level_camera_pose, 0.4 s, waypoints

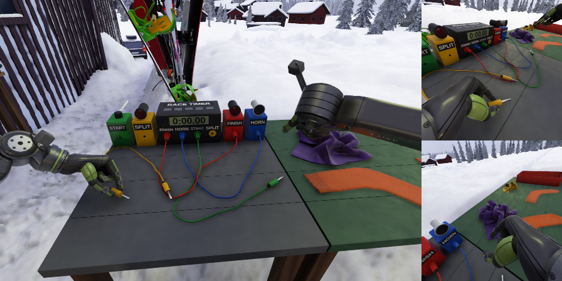R 239 280 509, -25 76 60, 93 1 37, 19, tips 15 23 124, 15 70 125, 7 44 74, -10 40 66, -21 39 60. L -255 397 380, 54 77 -34, -46 -7 -88, 3, tips 16 -34 125, 16 -58 126, 7 -45 63, -10 -43 56, -22 -42 50. Base. Camera 1219, 0 54 84, 100 0 0
R560570377475576560593501537019t500500500i500500500m500500500r500500500l500500500 L436599345554577466454493412003t500500500i500500500m500500500r500500500l500500500 B500500500

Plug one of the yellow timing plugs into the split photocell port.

Rm500500499 L437597356564576491497491400000t502485495i503515495m500500501l501500500
